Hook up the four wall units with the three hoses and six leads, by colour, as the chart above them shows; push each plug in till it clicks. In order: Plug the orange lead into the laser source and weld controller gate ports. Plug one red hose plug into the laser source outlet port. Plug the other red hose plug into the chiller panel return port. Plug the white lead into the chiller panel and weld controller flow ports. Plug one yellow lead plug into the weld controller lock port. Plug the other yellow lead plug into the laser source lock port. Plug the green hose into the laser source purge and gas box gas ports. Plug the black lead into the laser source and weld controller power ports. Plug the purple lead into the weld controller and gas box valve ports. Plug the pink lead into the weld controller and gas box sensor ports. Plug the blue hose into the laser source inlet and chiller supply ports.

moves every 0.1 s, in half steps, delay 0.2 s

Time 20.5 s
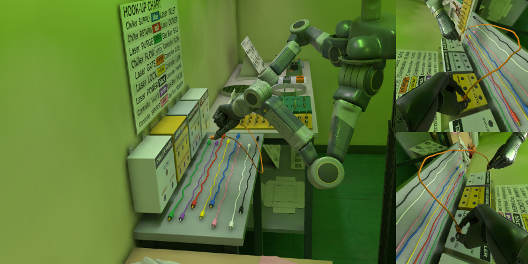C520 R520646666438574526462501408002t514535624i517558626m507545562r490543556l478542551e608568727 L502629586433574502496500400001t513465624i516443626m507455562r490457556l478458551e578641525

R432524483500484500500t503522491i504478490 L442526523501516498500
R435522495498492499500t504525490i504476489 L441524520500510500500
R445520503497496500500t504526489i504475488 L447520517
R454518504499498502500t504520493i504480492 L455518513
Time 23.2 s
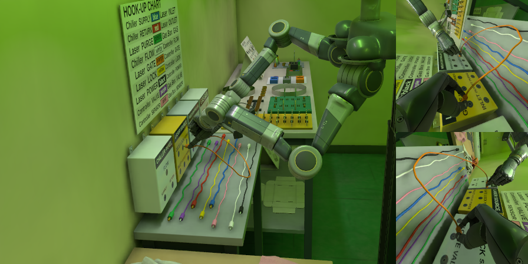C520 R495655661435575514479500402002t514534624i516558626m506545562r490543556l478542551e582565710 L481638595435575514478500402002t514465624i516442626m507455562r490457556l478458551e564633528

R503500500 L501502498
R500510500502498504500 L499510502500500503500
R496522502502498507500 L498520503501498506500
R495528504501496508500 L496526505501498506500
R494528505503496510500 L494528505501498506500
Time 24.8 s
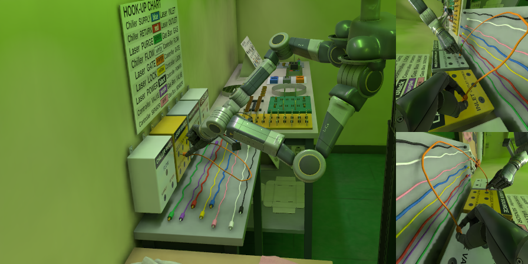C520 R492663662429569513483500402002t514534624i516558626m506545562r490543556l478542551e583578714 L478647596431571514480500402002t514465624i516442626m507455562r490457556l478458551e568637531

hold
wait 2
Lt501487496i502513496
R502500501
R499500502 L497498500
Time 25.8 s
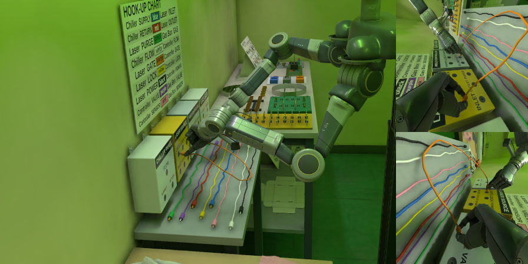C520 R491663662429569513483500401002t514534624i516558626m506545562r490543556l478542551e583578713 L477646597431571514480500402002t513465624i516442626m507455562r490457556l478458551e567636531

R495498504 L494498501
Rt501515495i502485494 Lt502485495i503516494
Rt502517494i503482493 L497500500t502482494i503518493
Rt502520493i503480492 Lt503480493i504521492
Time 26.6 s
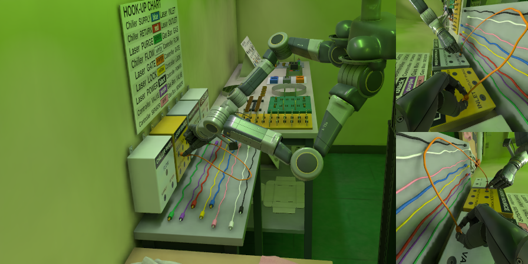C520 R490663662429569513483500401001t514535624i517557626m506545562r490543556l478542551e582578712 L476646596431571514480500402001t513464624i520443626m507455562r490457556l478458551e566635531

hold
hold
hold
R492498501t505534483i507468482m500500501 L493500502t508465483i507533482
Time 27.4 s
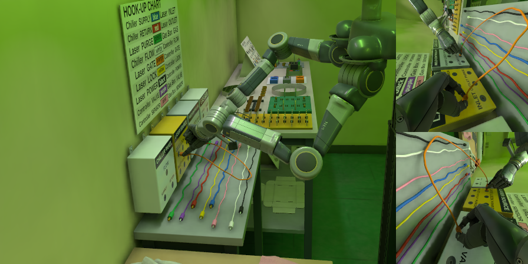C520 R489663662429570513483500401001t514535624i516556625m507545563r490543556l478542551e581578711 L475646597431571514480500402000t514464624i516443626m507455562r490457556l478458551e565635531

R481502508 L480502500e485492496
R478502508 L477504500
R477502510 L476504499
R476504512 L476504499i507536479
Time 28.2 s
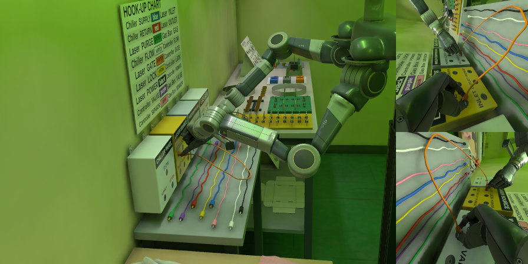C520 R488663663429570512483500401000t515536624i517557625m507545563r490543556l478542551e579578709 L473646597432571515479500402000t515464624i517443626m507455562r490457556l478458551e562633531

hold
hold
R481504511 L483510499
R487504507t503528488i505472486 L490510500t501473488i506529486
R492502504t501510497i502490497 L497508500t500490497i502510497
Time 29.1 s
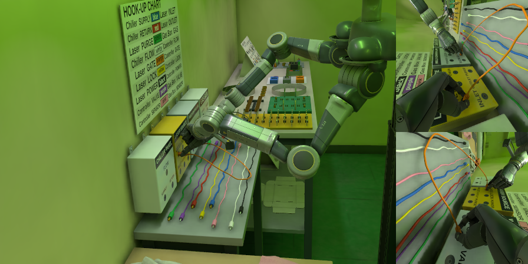C520 R488663663429570513483500402003t516534624i517559626m507545563r490543556l478542551e580577710 L473646597431571515480500402003t518466624i516442626m507455562r490457556l478458551e563634531

R521482496t500493500i499507499m500498503r500498503l500499504 L533470493t499507500i499492499m500501505r500502504l500502504
R518484496t499495500m500499503r500499503l500499503e500486500 L529476495t498507500i499493499m500501504l500501503
Rt499497500i499504500m500499507r500498506l501498506e490486490 Lt498503501i500496500m500500506r500502507l501502506
Rm500501505r500499503l501499503e485486483 Lt498500500m500500503r500500504l501500503
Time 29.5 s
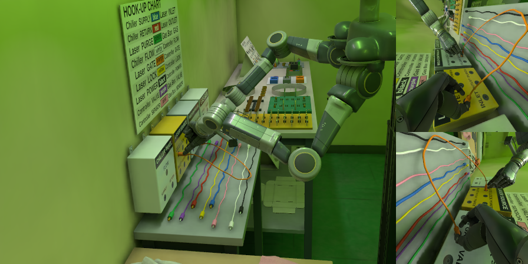C520 R489661662429569513483500402010t516528624i516564625m507544565r490542558l478541553e581576711 L476643597431571514480500402011t517471624i515435625m507455565r490458558l478460553e565635530

Rm500500503l500500503e485486483 Lt499499500i500501500m500502505r500500504l500500503
Rm500500502r500500502l500500502e485480481 L498498499m499501505r500500502l500500502
R508494499t500503500i500497499m500500504r500499504l501499503 L512494494500494500500t500499500m499500505r500501503l501501503
R527482498500502500500t501508499i501492498m500500503r500499503l501499501 L541486483500482500500t501488497i502511497m500499501r500501501l501501501
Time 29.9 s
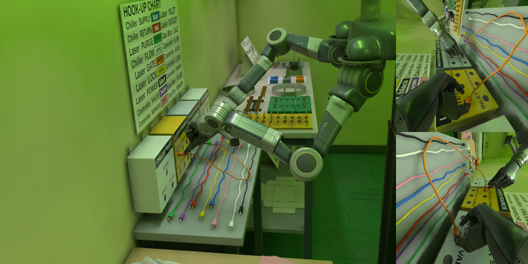C520 R489661662429569513483500402014t515527624i515567626m507544570r490541562l478540557e580573709 L477643597431571514480500402013t515473624i515433625m507457570r490459563l478460557e565635530

R543474500500506500500t500502500i500497500m500500503r500500503l501500501 L559480473502472501500t500498500i500503500m500500501r500500501l501500501
R559480505500510500500t501506498i501493498m499500500r500501500l500500499 L557482466502466501500t501486496i502514496m500500499r500500499l500500499
R564486512498512499500t499497501i499503501m499500501r500500501l500500501 L543488465502464501500t499503501i499497501m500500501r500500501l500500501
R561488519498512499500 L525494464500464500500t500490497i501509497m500500499r500500499l500500499
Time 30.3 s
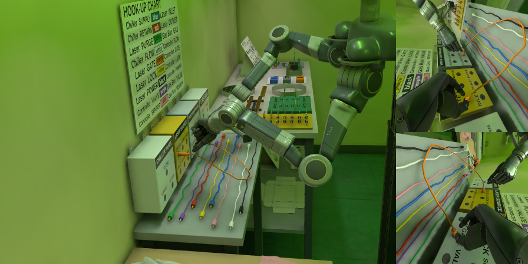C520 R496658662430569515480501402006t515531624i516562625m507543574r490540565l479539559e583570713 L485640592429571504495501400004t516467623i516439624m506457573r490460565l479461559e572640529

R555486527500514500500t499496501m500500501 L513498460500464500500t499508502i498492502m500500501r500500501l500500501
R551480535500514500500e579540538 L506498456502464501500i499494502m500500501
R548478540500514500500i500501500e571516530 L503496454502464501500
R545478543500514500500e562500521 L500498454500464500500e511506506
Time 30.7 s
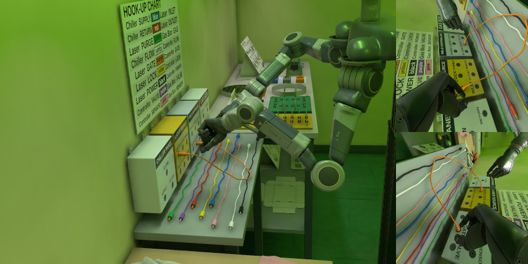C520 R509655668432570522470500405010t515529625i515564625m506544574r490540566l479539560e601580725 L490639582431570485523502403000t515464623i516441624m506457573r490460565l479461559e581646531

R541476545500514500500e558490517 L496500454500464500500
R539476548500514500500e556484513 L492498451500464503500
R538478549500512500500e555478510 L491500453500462503500
R538476549500512500500e555474507 L490500454500462500500
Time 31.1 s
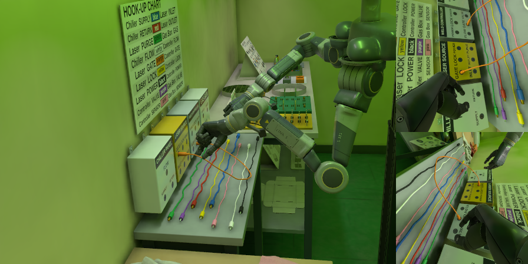C520 R518650678434570529460500409010t515529624i515564625m506544575r490540566l479539560e616582731 L490639571437570467549503413008t515470624i515437625m506456574r490460566l478461560e584648533

R536476551501514498500e552470505 L487504455500464500500
R535474550500514497500 L484506455502464501500
R533474549500512500500 L485512458502464501500
R533478549500514500500 L483520459500464503500
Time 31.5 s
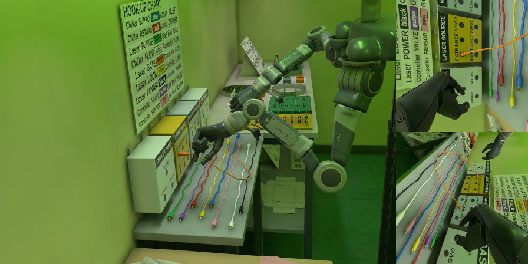C520 R526644690438570535451500413010t515529624i515564625m506544575r490540566l479539560e629577732 L487639561448570451572504430009t515470624i515437625m506456574r490460566l478461560e584648535

R532478547500514500500 L478530463500464503500
R532476547500514500500 L473544469502464501500
R530476546500514500500 L470554480500468500500
R528476545500514500500 L469564491499474502500
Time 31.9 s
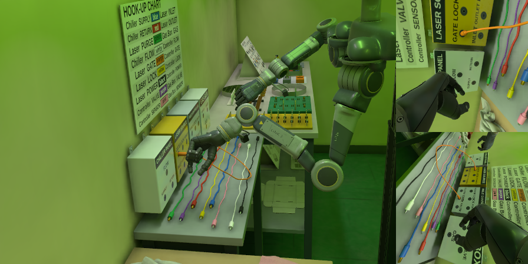C520 R533639702442570541442500419010t515529624i515564625m506544575r490540566l479539560e639568731 L483645552463571439588505453009t515470624i515437625m506456574r490460566l478461560e582648537

R525478540500514500500 L470572500500480503500
R518482532500516500500e525502494 L472574506502484501500
R508488522501516498500e520528503 L475568509500486500500
R498494509501512498500e511542509 L478558508500490500500
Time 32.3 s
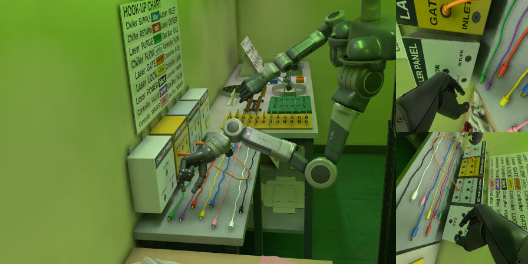C520 R539634712447570547433500426010t515529624i515564625m506544575r490540566l479539560e647561729 L476660550476571433596506471009t515470624i515437625m506456574r490460566l478461560e579647540

R494498498500508500500e501540508 L484544505502492501500
L493522502
R501498498500502500500
hold
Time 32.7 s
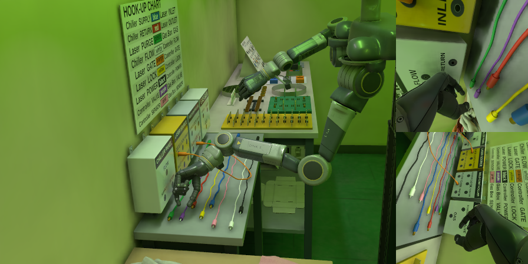C520 R539634714451571551427500431010t515529624i515564625m506544575r490540566l479539560e650568730 L472672552481571432598506479009t515470624i515437625m506456574r490460566l478461560e575646543

L502498497
R501498498
hold
L500500497
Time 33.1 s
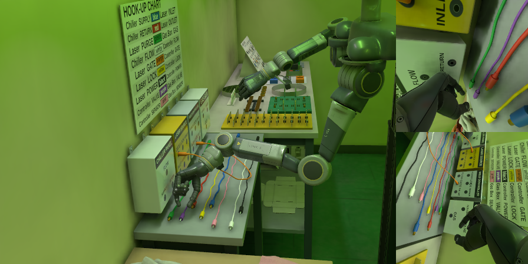C520 R539633714452571552427500432010t515529624i515564625m506544575r490540566l479539560e650568730 L472672552481571432598506479009t515470624i515437625m506456574r490460566l478461560e575646543

hold
hold
L497518500
L495536504
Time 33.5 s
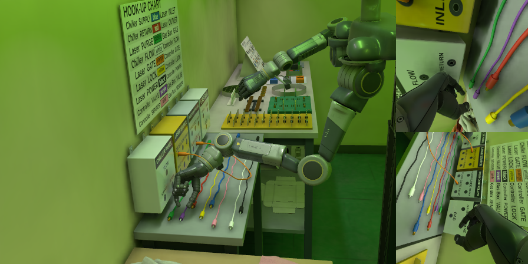C520 R539633714452571552427500432010t515529624i515564625m506544575r490540566l479539560e650568730 L472672551481571432598506479009t515470624i515437625m506456574r490460566l478461560e575646543

L496540502
L497534500500502500500
L501526498
L503518500
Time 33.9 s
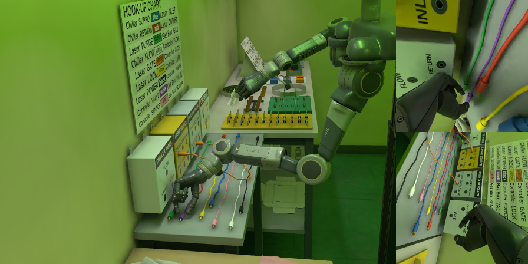C520 R539633714452571552427500432010t515529624i515564625m506544575r490540566l479539560e650568730 L471679552481571432598506479009t515470624i515437625m506456574r490460566l478461560e575646544

L503510500
hold
hold
Lt502497501i500504500
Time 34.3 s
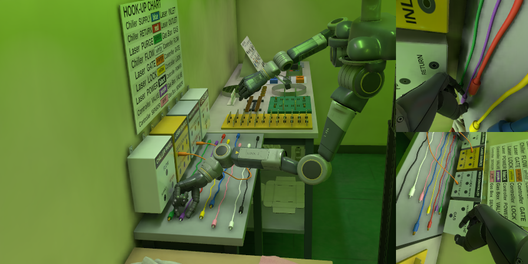C520 R539633714452571552427500432010t515529624i515564625m506544575r490540566l479539560e650568730 L471682552480570432597506478008t513470624i515437625m506456574r490460566l478461560e575646544

Lt502496501i500505500
Lt503495500i501506500
Lt503494500i501506500
Lt503493500i501507500
Lt502495499i501507498
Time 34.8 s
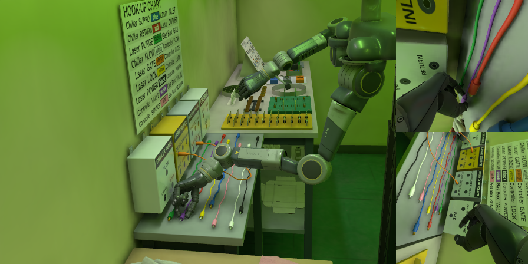C520 R539633714452571552427500432010t515529624i515564625m506544575r490540566l479539560e650568730 L470682552480570432597506478005t513468625i515440626m506456574r490460566l478461560e575646544

Lt504486495i503515494m500500498r500500498l500500498
Lt505477490i505524488m500500497r500500497l501500497
Lt505474489i505526488m500500497
Lt504474489i505526488m500500497r500500497l501499497
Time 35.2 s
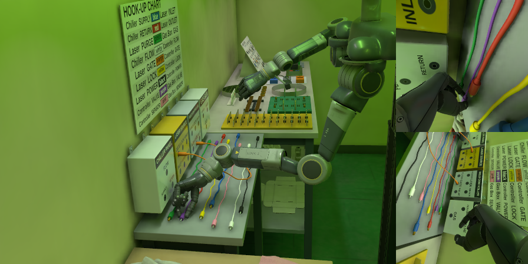C520 R539633714452571552427500432010t515529624i515564625m506544575r490540566l479539560e650568730 L470682553480570432597506478002t513466625i516442626m506456574r490460566l478461559e575646544

Lm500500497r500500497
Lm500500497l501500498
Lm500500497r500500497l500500498
L504502495
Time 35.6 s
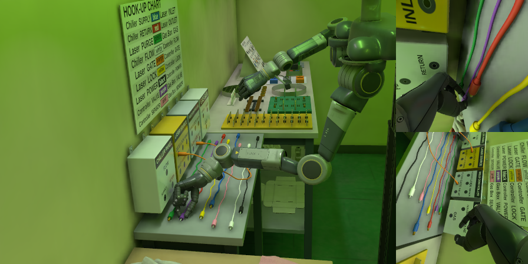C520 R539633714452571552427500432010t515529624i515564625m506544575r490540566l479539560e650568730 L470682552480570432597506478000t513465624i516443626m506456570r490460562l479460555e575646544

L502490491m500500497r500499497l500500498
L503476482
R502498497 L511474463t503482493i503520492m500500497r500499498l500499498
L522486446t503488497i502513496m500500497e529510479
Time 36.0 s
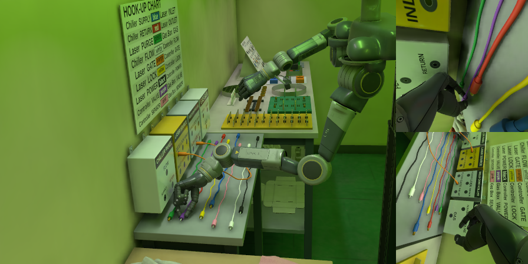C520 R539634714452571552427500432010t515529624i515564625m506544575r490540566l479539560e650568730 L470681551480571432597506478000t513465624i516443626m507456566r490459558l479460553e575646544

L520502448m500499498r499499499e528510481
L515514461500498500500l500499499
L507520478t502487496m500499499r500499499
L501518488
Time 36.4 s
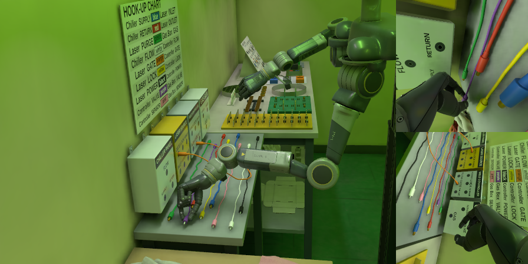C520 R539633714452571552427500432010t515529624i515564625m506544575r490540566l479539560e650568730 L474679541481571432597506478002t514466625i516443626m507455563r490458557l478459551e581648540

L501510496
hold
Lt502484495i502515494r499499500
Lt503482494i503518493
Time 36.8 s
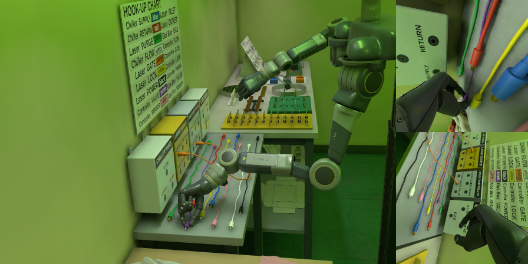C520 R539633714452571552427500432010t515529624i515564625m506544575r490540566l479539560e650568730 L474682540481571432598506479002t513466625i516443626m507455562r490458556l478458551e582649540

R500500497 Lt502485495i502515494
R496508499500508500500 Lt501495499i501505499r501500500
R490518503499516502500 Lt500501500i500499500r501501500
R481528505500526503500 Lt500502500i500497500
R477536507500532503500 L502498497t500503500i500497500
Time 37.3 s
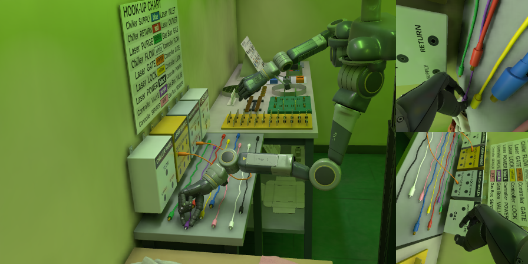C520 R538634714453571553425500433010t515529624i515564625m506544575r490540566l479539560e650572730 L474682540481571432598506479002t513466625i516443626m507455562r490457556l478458551e582649540

R474538508500536503500 L500488497t501504500i500496500
R474538508500536503500 L500474497t501507500i499492500m500501505r500501504l500501503
R474540508500536503500 L501456498t501504499i499494499m500500505
R474542508500536503500 L503448500500502500500t501500499i499498499m500500506r499501507l501502506
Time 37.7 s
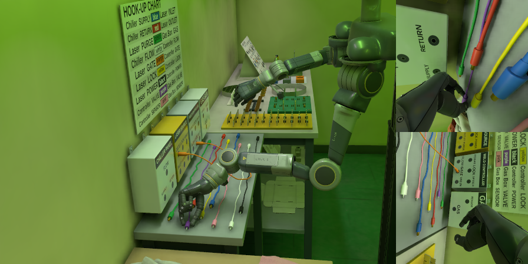C520 R533642716465571562412498452010t515529624i515564625m506544575r490540566l479539560e644597730 L474681539481571432598506479007t513469625i516439626m507455562r491458556l478458551e582649540

R471542508500536503500 L502464501499506502500t501502500i500497500m500500503l500501503
R467544510500536503500e432552473 L499488504500512503500m500502505r500501504
R464550510500536503500e429542470 L498500506500520503500i500498500r500500502l500500502
R461552511500536503500 L495498506500526503500m499501504r500500502
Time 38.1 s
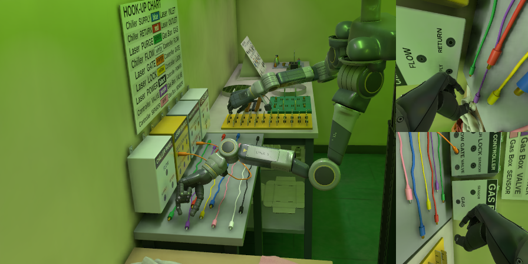C520 R528652719482570569403496478010t515529624i515564625m506544575r490540566l479539560e632614725 L474672540479570432597506477013t514473624i515433625m507455569r490459563l478461556e582648539

R459554511500534503500 L495498506500528503500
R457554513500532503500 L495498509500530503500l501500502
R464546510500526503500 L495496509502530504500m500499501
R474534508502520501500 L495496509502530504500
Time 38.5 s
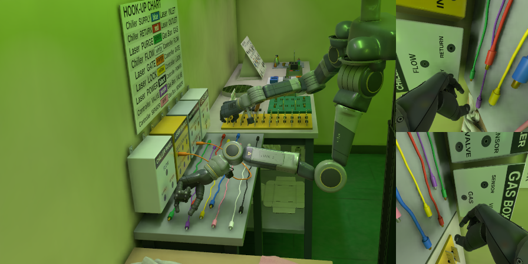C520 R519664722500571571400495506010t515529624i515564625m506544575r490540566l479539560e617623717 L472672542466570437591508460016t515475625i515431625m506457573r490460565l478461558e586649538

R486516505502510501500 L495498509499530504500
R497502500 L495498506499530504500
R503498500 L495496506502530504500e499488462
L494496508502530504500e494482455
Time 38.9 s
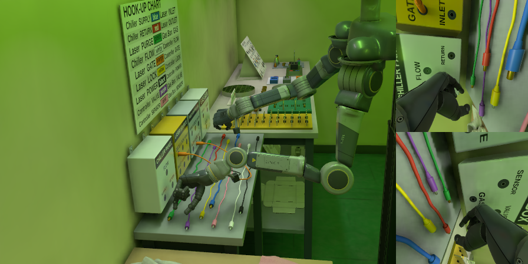C520 R514672724511570570402494521010t515529624i515564625m506544575r490540566l479539560e607626711 L470672544450569447579510440016t515475625i515431625m506456574r490460566l479461559e589650534

L494498508500528503500e491478453
L495498506500526503500e488474450
L496498505500522503500e489474456
L498498503502516501500
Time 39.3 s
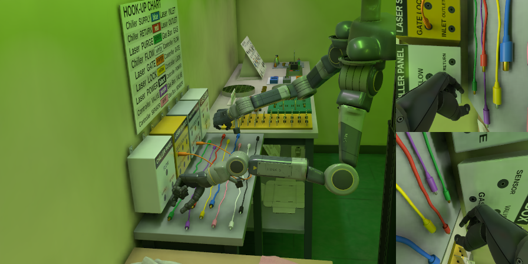C520 R514671724510570570402494521010t515529624i515564625m506544575r490540566l479539560e607626711 L468671547438567460563513424016t515475625i515431625m506456574r490460566l479461559e589646526

L500498500502508501500
hold
hold
hold
